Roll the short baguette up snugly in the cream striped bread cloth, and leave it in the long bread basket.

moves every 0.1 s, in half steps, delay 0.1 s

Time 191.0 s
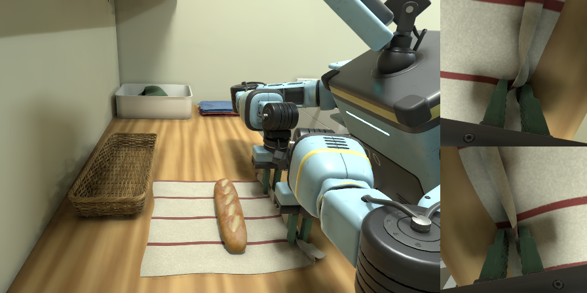C521 R541606438500600500401500488015e525558513 L549606388500600500599500512017e551552311

L499506498500500500495
hold
hold
hold
hold
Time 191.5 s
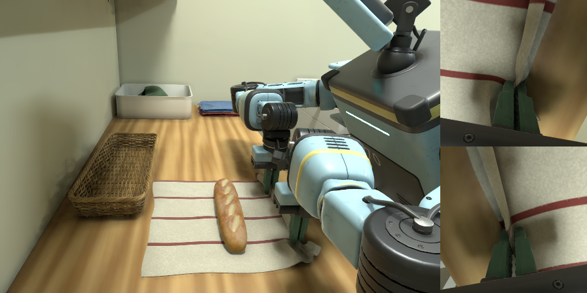C521 R541606438501600500401500488006e525558513 L548606388500600501599500512003e552552310

R498502501 L499502498
R491476500 L487476498
R482446500502500499495 L475446495
R471430497503500496500 L466430495500500496500
R463432495502500490500 L459432495500500491500
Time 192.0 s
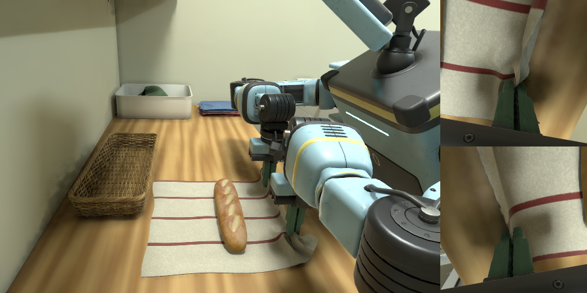C521 R538599438501600500401501488002e524555513 L545599388500600500599500512003e551549310

R451440492502500483500 L447440494501500486500
R440448493502500478500e493458490 L440448493502500478500e493472513
R433458493503502476500e493452488 L435456492504500473500
R430466492504502473500e491454475 L430464492504500473500
R427478491506500472500e490466464 L425476490504500473500e478490534
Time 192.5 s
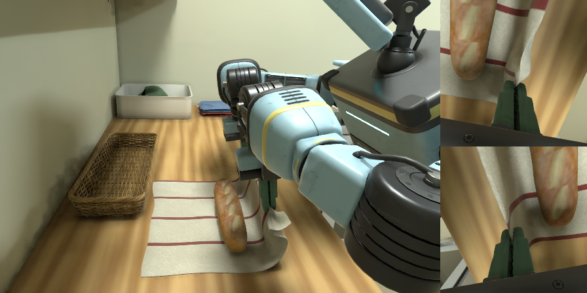C521 R523584436519598502403520489002e523544510 L529584386519598502598481511003e549541313

R425488490504500473500e488472456 L425486490503500471500e479478541
R426506492503500480500e491480457 L427502491502500478500e479468543
R431520493502500490500e492496459 L432518491501498488500e480480540
R443536494e494512467 L441534491e482504534
R454546495 L451546492499500503500
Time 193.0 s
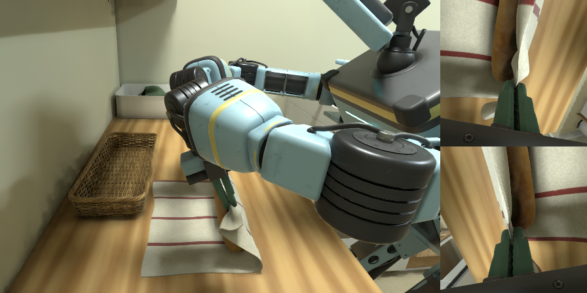C521 R504585433537593505408538489002e520538499 L510584384538593505592462511003e543536324

R469550496500500509500 L466552495498500510500
R481550499499500514500 L480552497499500514500
R491550500498500517500 L490552498498500517500
R496548500497500515500 L495548498497500515500
R497530499 L497530499
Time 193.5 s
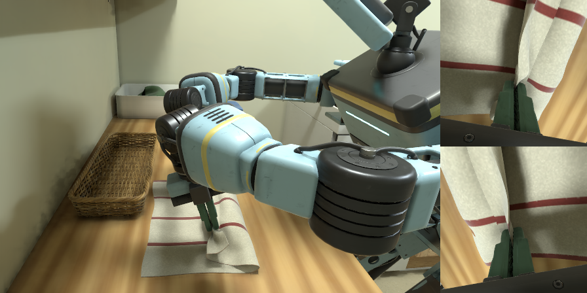C521 R498598433528596504405528488002e519544497 L503598383528596503595472511003e542542326

hold
L500502500
hold
hold
hold
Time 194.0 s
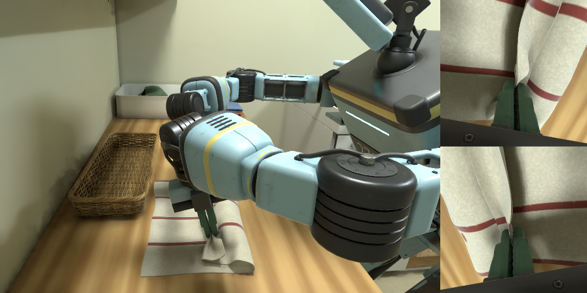C521 R497600433526596503404526488002e520545498 L503600383526597503596474511003e542543325

R496504502503500501524 L495500498500500500523
R493504499 L490500498
R488502499 L488498499
R486492499500500500520 L486492499500500500515
R487466498e499478494 L487468498e498478505
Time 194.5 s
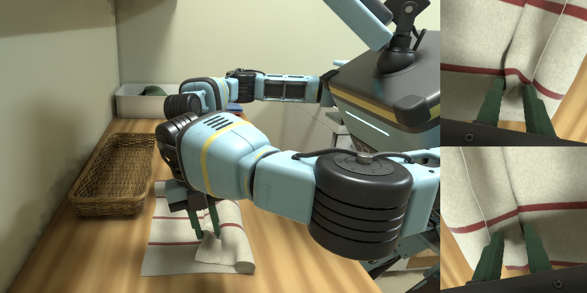C521 R495600433526597504404526489033e519545497 L501600383526597503596474511033e542544326

R494444497499500503540e498466496 L493446499501500502540e501466502
R506446494499500507540e503470510 L504444507500500509540
R518462491499500514540e504474516 L516460514498500517540
R531482486497500524527 L527484522496500522528
R540496481495500530500 L535498527495500530500
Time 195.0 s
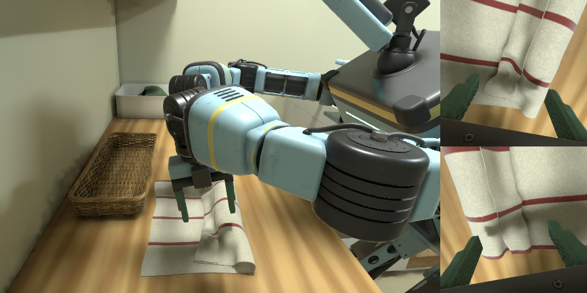C521 R496589431518598503402518488090e520539498 L502589384517598502598483512090e543537325

R544504481496500531500 L538506530496500531500
R546502480496500531500 L539502531496500531500
R546502480496500531500 L541502530496500531500
R543502482495500530500 L537504528495500530500
R527502488496498518500 L523502517499500519500
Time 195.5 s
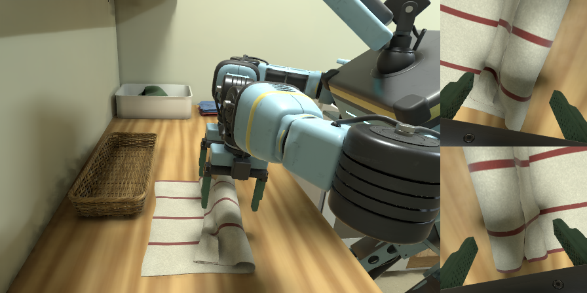C521 R509590426488599499401488489096e521536503 L513590392488599498599512512096e545533320

hold
R500500500500500500500
hold
hold
R493530499500500496495e499510498 L493528499500502496495e496510505
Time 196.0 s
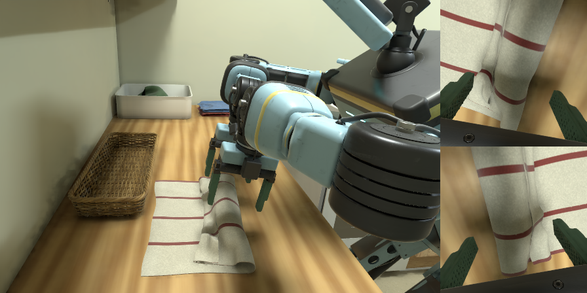C521 R511590425483598498402482488096e521535503 L514590394483598498598518512096e546533320

R486558499501500493500 L486558499501502493500e493524508
R486566499 L486566499500500496495
R490556498501500497495 L490556498
R496534500 L497536499500500500495
R498516501500500500495 L499516498
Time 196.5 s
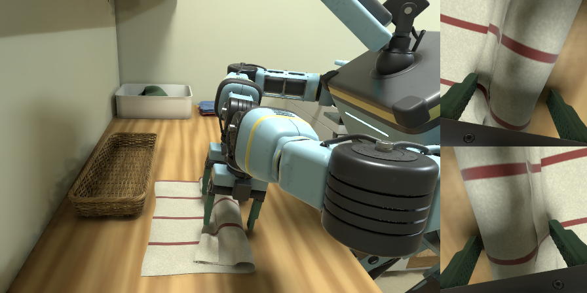C521 R508603424487599499402487488086e520541501 L512603394486599498598514512082e544538321

L497504499500500500495
R500502500500500500495
L500500500500500500495
R500500500500500500495
L500498500500500500495
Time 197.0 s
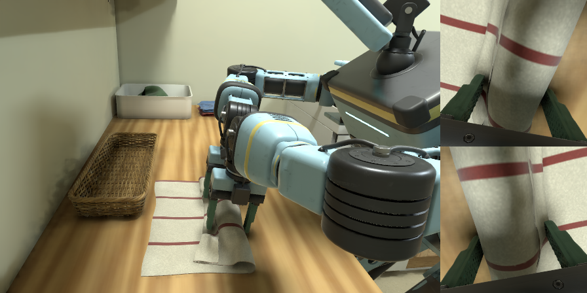C521 R508604424487599499402486488071e520542501 L512604393486599498598514511072e544540321

R500500500500500500495
L500500500500500500495
R504496500500500496495 L504496500502500495500
R512486501503500480500 L513486502503500480495
R517480502505500466495 L518480504505500466500
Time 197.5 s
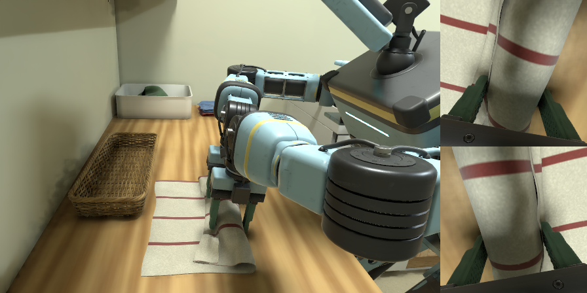C521 R509603424489599499401489488064e520542501 L512603394489599499599511511060e544540321

R520480503505500461500 L520482503505500461500
R522488502505502461500 L522488502505500461495
R522494502505502461500 L522494502505498461500
R517496502505500466500e498508483 L517494502506498468528
L508492503502500483500
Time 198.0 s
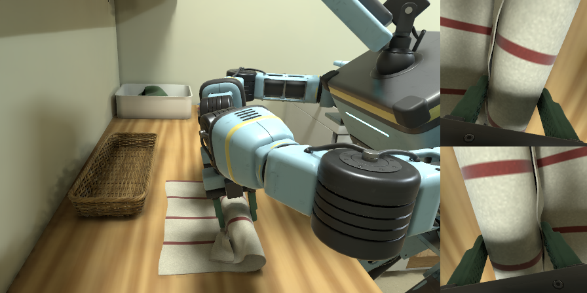C521 R514600425524597503404525488064e520545498 L518600394524597503596476511060e543542324

R504498500503502492500 L501484502500500500525
R509500500501502486500 L498472501497500520500
R512500501502500478500 L499464498495500534500e510458481
R513500502503500476500 L506470499494500540500e516456474
R511498503503500476500 L512480501495500541500
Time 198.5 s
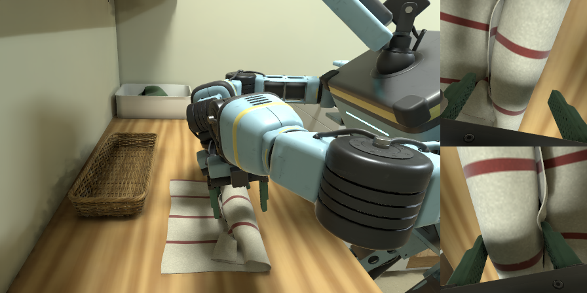C521 R516600425540592505409540489064e519546496 L518594394512599501599488511092e543538323

R510498502503500476500 L514490504496500540500
R512500501503500476500 L514498501495500539500
R512500501503500476500 L514504501495500539500
R512500501503500476500 L510510502495500539495
R512498501504500473500 L507518501495500537500
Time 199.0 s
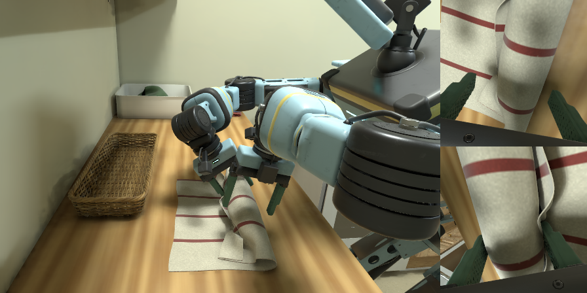C521 R519599426561579507421561491064e519551491 L522593395471596497595529511087e546532319

R513498502504500473500e498500483 L502524499494500540495e494502514
R511500503503500476500e498496483 L495530498494500540500e488508520
R510498502502498478500e501506484 L491526500495500534495
Re502510490 L491516500
L493508499500500504495
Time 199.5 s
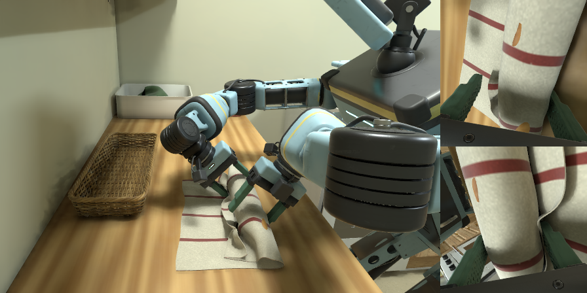C521 R521598426575566509434575493064e519552487 L522599395445583494583556510077e544534323

L492504497
R503504501 L495504498500500500495
R503504501499500498500
L498500501500500500495
hold
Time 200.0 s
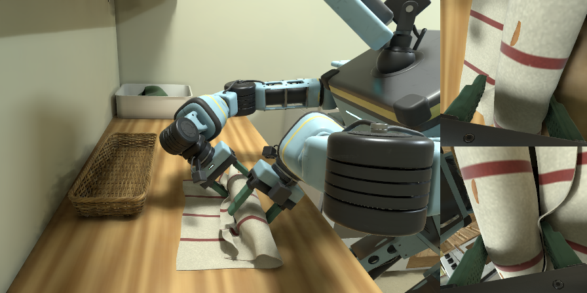C521 R521598426575566509435575493064e519552487 L520599394444583494582556510063e544535323

L500500500500500500495
hold
L500500500500500500495
R503504501500498500514
R500502500500498500510 L500500500500500500495
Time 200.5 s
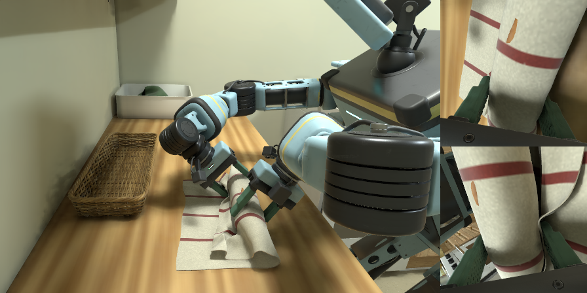C521 R522598426575565509435576493065e519552487 L520599395444583493582556510054e544535323

R493502499 L500498500
R487500500498500510500 L500500500502500490495
R484492499496500527519 L503500501502500474500
R483484498495500537500e497456524 L505500502504500464500
R483478498495500539500 L505500502506500460500
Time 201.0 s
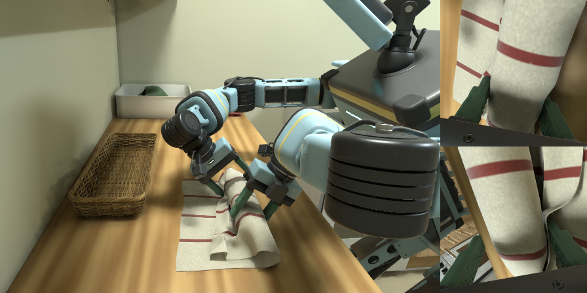C521 R519596426566574508426567491084e519550488 L521600395455589494588545510053e544534322

R488480499495500539500 L504502500507500462500
R496484500495500539500 L504502500507500462500
R500488500495500539500 L505502502505500461500
R503492501495500537500 L505500502505500461500
R504494500493500538500e507466530 L505500502505500461500
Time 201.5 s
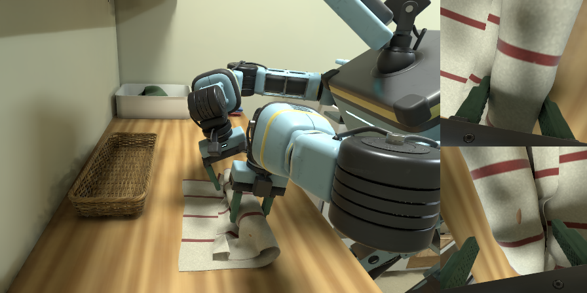C521 R518592425536593505407536489092e519539496 L522600395489599499599511512054e545536320

R505496502494500540500 L506500499505500461500
R505498502495500539500 L507498501505500463500e494512510
R507500501496498536500 L504498500505500463500
R506502499495498537500 L504500500505500461500
R506508499495500537500 L505500502505500461500
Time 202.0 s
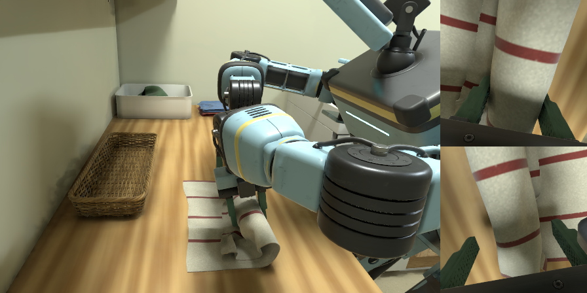C521 R519591426501600500401501488092e521532502 L523600395525597503596475512054e544540323

R504512500495500539500 L505498502505500461500
R503514501495500539495 L504498500505500461500
R498516501495500537500 L504498500505500463500
R496518500495500537495 L505498502505500463500e489520531
R493518499495500539500 L505496502505500461500
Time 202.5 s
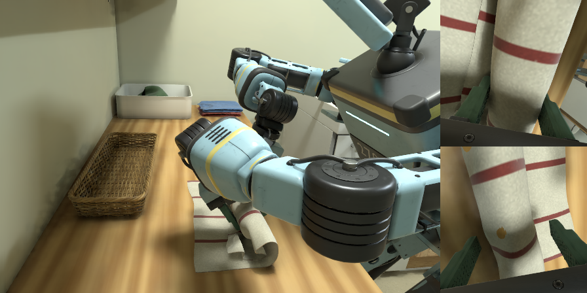C521 R519595426466594496407465489083e521530502 L525599395557582507581442510053e541547329

R492516497495498539495 L504496500505500461500
R490514498496498527500e497504481 L502498499504500473500
R490510498498500513495 L500498500502500487500
R493506499
R496504500500500500495
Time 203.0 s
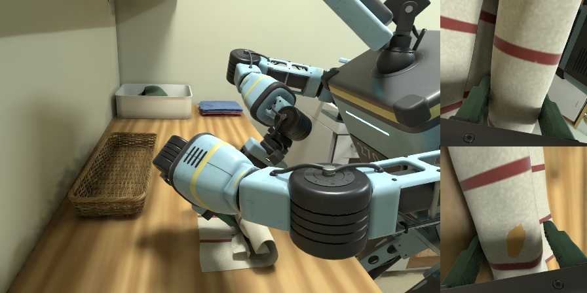C521 R517599425444583493418444490073e520531498 L525598395575565509565424508053e539552336

R496502500
R497502499500500500495
hold
R500500500500500500495
hold
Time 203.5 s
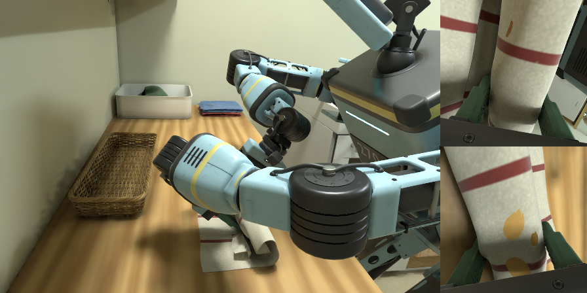C521 R516599425445583493418444490064e520531498 L525598395575566509565425508053e539552336

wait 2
L497496499500502500521
R500500500501500497500 L493492499499502503500
R503500501503500485500 L486488499499500516500
R504500500505500470500 L483484498498500530520
R504502500505500461500 L485480497495500539500
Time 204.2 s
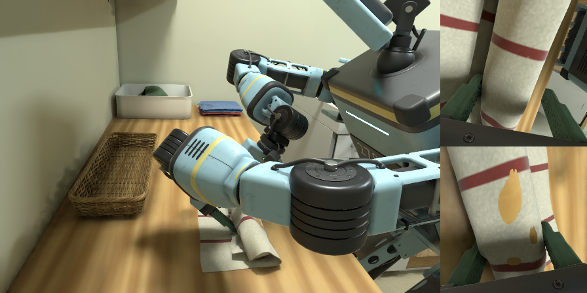C521 R517599425451587495414451489064e520531498 L523597395569571508571430508081e539551336

R505502502505500461500 L488480499495500539500e507454471
R505502502505500461500 L493482499495500539500
R505500502505502461500 L497486499495500539500
R505500502505502461500 L502490499495500537500
R507502501505500461500 L503494501495500537500
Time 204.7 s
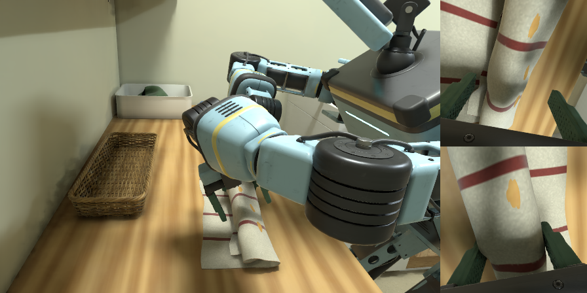C521 R518600426485599499402485489064e521533502 L521592395539592505591460511092e541540327

R506500499505500461500 L505496502495500539500
R504500500505500463500 L505498502495500539500
R505500502505500463500e497514486 L507498501495500539500e510472481
R505500502505500461500 L507500501495500537500
R505498502505500461500 L506504499495500537500
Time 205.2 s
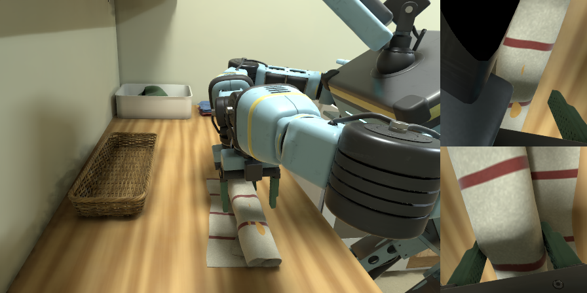C521 R520600426521598502403521489064e520537500 L523591395504600500599496512092e545533321

R505498502505500463500 L504510500497500538500
R504498500505500463500 L503514501495500539500
R506498499506500460500 L500516500495500537495
R505498502506500460500 L498518501495500537500
R504498500505500463500e498522471 L496518500495500539495e493498513
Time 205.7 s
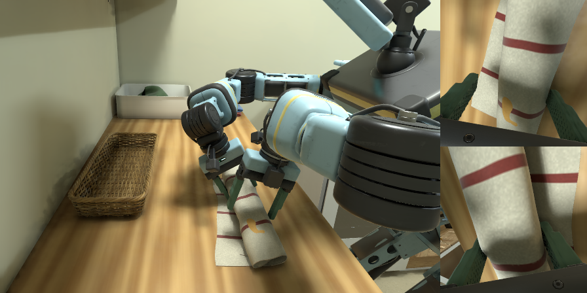C521 R521599426554584507417555490064e519545494 L523594395469595496594531511087e546530320

R504496500505500463500 L491518500495500539500
R506494499504498464500 L487516498495500537495
R504498500501500477500 L487516498496500522500
R503500501 L487512498497500508495
R501502502499498498495 L492506497
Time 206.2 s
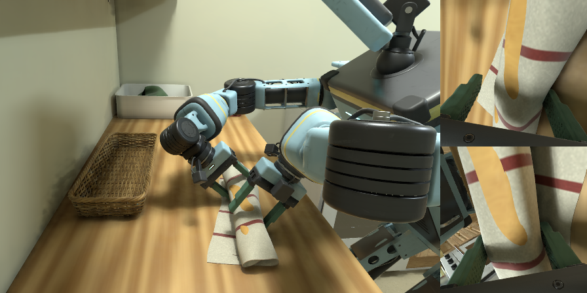C521 R522598426575566509435575493063e519551487 L521599395445583493582556510072e544532324

L495504498500500500495
hold
L496500500500500500495
L498500501
L498500501501500502495
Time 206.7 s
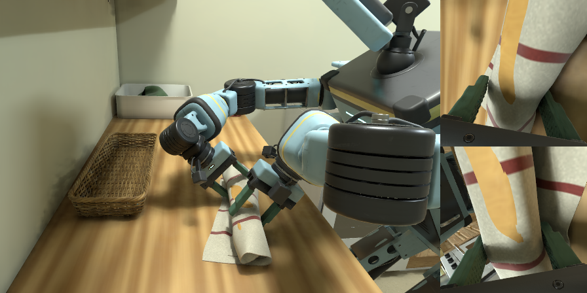C521 R522598426575566509435576492063e519551487 L520599395445583493582556510062e544532324

hold
L500500500500500500495
hold
hold
R497498499500500500514
R493494499499500503511 L500498500501498497500
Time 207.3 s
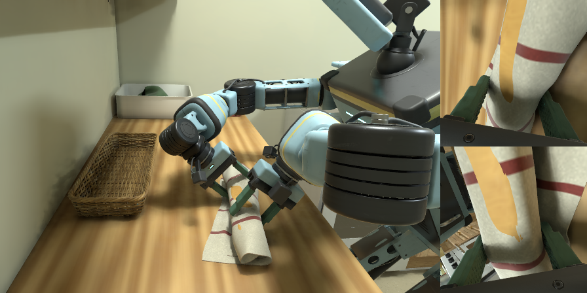C521 R522598426575565509435576493063e519551487 L520599395444583493582556509060e544532324

R486492499498500517500 L503500501502500483495
R481490499496500531518 L503502501506500468500
R483480498495500539500e500452530 L504502500506500460500
R487476498494500540500e501448527 L507502501505500461500
R493482499494498540500 L504500500505500463505
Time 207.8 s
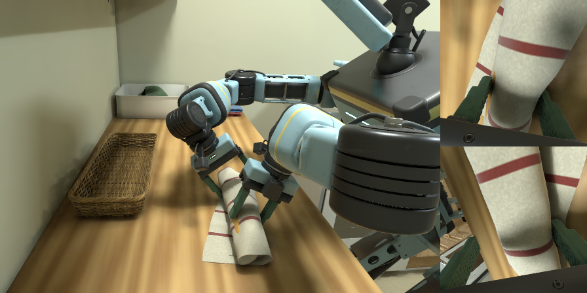C521 R518594425559581507420559491092e519545490 L521600395464593496593536511055e545532321

R496486500495500539500 L505502502505500461500
R501492502495500539500 L505502502505500461500
R504492500495500537500 L505500502505500461500
R504496500495500537500 L507500501505500461500
R504496500495500537500 L507500501505500461500e495512507
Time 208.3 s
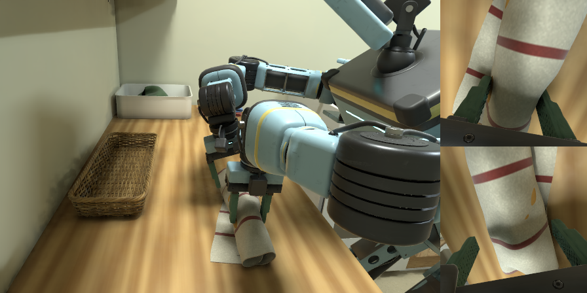C521 R518591425523597503403523489092e520534499 L523600395503600500599497512055e545536321

R507498501495500539500 L504498500505500463500
R507500501495498539500e508470516 L504498500505500461500
R505506502495498537500 L507500501505500461500
R504508500495500537500 L505498502505500461500
R504512498495500539500 L504498500505500463500
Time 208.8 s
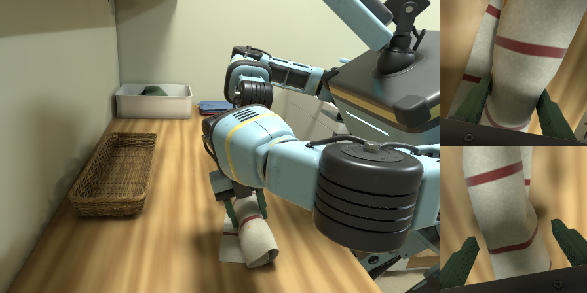C521 R519592426491600499401491488092e522528502 L524599395535594504593465511055e543540324

R502516499495500539495 L504498500505500463500
R497516499495500537500 L504498500505500461500e490522528
R496518500495500537495 L505496502505500461500
R493518499495498539500 L503498501505500461500
R490516498495498537495 L503498501504500464500
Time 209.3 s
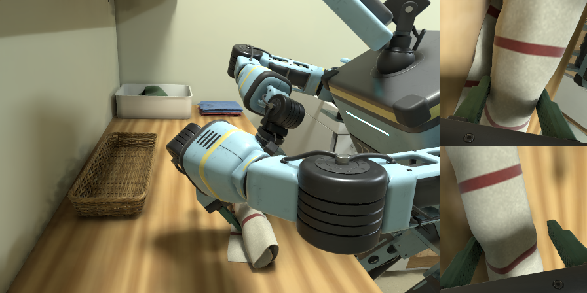C521 R519597426456590495411456490082e521527500 L525598395565575508575434509055e540547331

R490510498496500522500e496504484 L503498501502500478500
R491508500499500507495e500500491
R493506499
R496506500500500500495
R496500500
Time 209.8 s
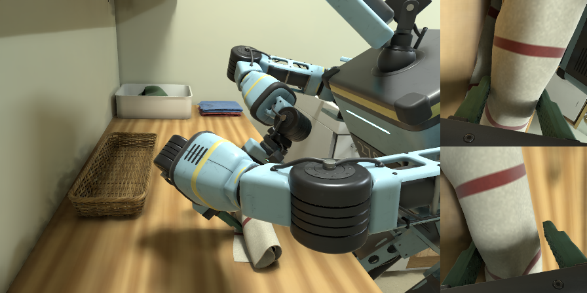C521 R517599425444583493418444490067e521529497 L525598395575566509565425508055e539551336

R497500499500500500495 L500498500502502499500
hold
R500500500500500500495 L502500499502500499505
hold
hold
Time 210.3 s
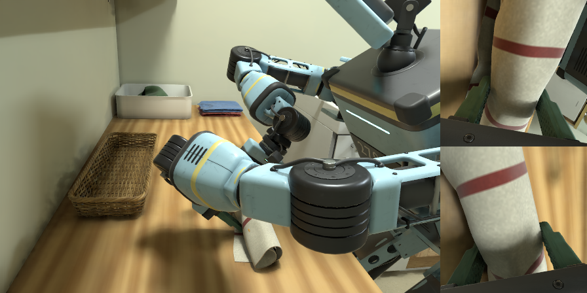C521 R517599425445583493418444490063e521529497 L525598395575566509565425508054e539551336

hold
hold
L496496500500502500520
R500498500501502497500 L489490497500502500540
R503500501501500486500 L475472479500500500500
R504504500503500471500 L463456461501498502534e495458496
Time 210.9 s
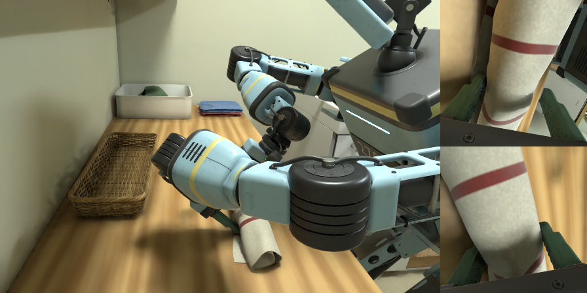C521 R517599425446584494416446490063e521529497 L524597394575566509565425508077e539550337

R504506500505500463500 L470456460503492510500e509450466
R505506502506500460500 L488466465506484520500e524458433
R507506501505500461500 L504470469507478526500
R507506501505500461500 L507472471509478529500
R505508502505500461500 L510472472509478529500
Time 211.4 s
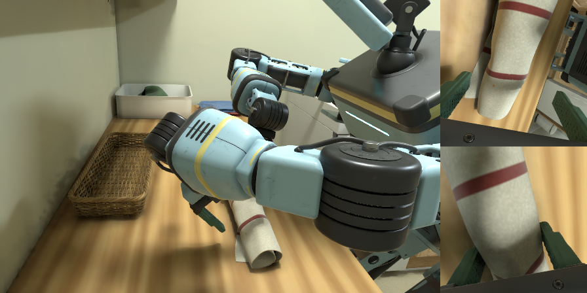C521 R518601426481598498403481489063e521531502 L520586384559577522576437515104e545539320

R505510502505500463500 L510472472508478528500
R507510501505500463500 L509472470510476527500
R507512501505500461500 L507470471510476528500
R505514502506500460500e495522487 L509470470509478529500
R506512503506500465521 L509470470508478528500
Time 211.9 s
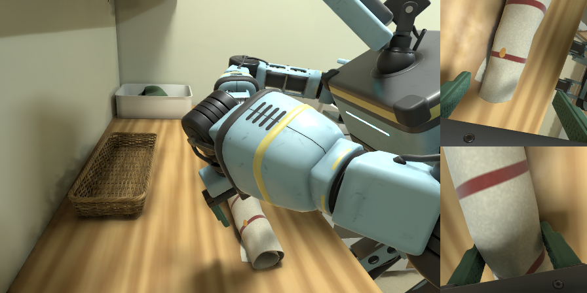C521 R519602426516599501402516489063e520536500 L522578376530587539586458528104e561534300

R505508502504500478500 L508470469508478528500e568488441
R503502501501500493522 L508468469508478528500e570488449
R500494500 L508468469510478527500e574492452
R497490499502500504500 L508470469510476527500
R496476488499500514500 L508466469509476529500
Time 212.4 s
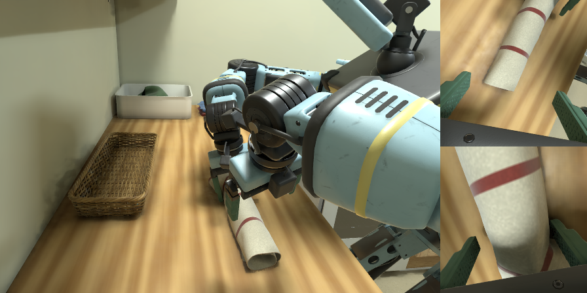C521 R520602426526597503404526489090e520538499 L524571368501588548587476542104e576532288

R496462475496500527500 L508466469509478529500
R499458464496500531500 L508466469508478528500
R501464454496500531500 L507466467508478528500
R501472443496498531500e501460454 L508466464508478528500
R501478438496498531500e502462444 L507468467509478525500
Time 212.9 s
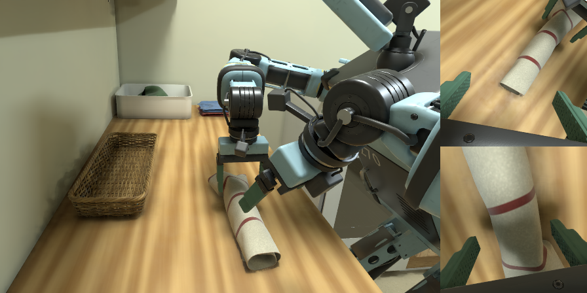C521 R519593417501600500401501488090e520530495 L526561360467579551580495559104e597534279

R502488461497500520500 L506480481507486517500
R501498486
hold
R498502501500500500500
R500504500500500500496
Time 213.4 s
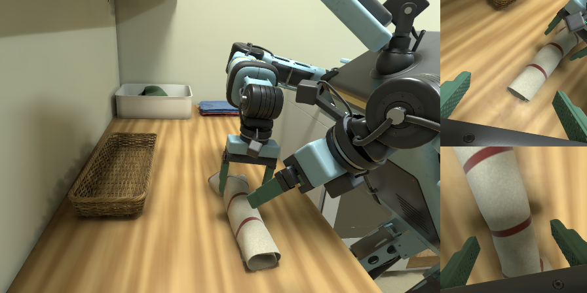C521 R519591410490599498401490488090e520525487 L527558356455574551575500566104e607536277

R500528500
R501554502500500500494
R498562501
R496552500 L499500498
R497530499
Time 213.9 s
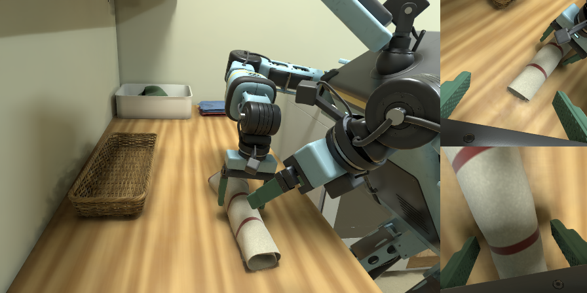C521 R519601410490599499401490488086e519531486 L527558356456574551575500566104e607536277

R498512501500500500494
hold
R500502500500500500494
hold
R500500500500500500494
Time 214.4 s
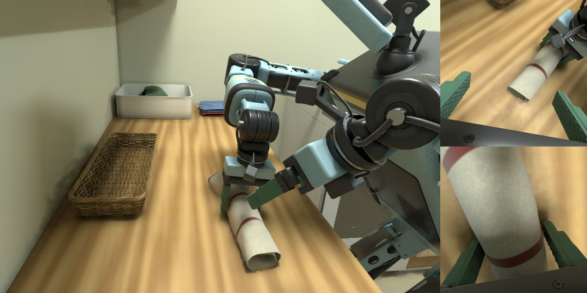C521 R519604410490599499401490488072e519533486 L527558356456574551575500566104e607536277

hold
R500500500500500500494
R496496502
R480472509499500503494e504474512
R462444518499500507500e508462523 Le503494501
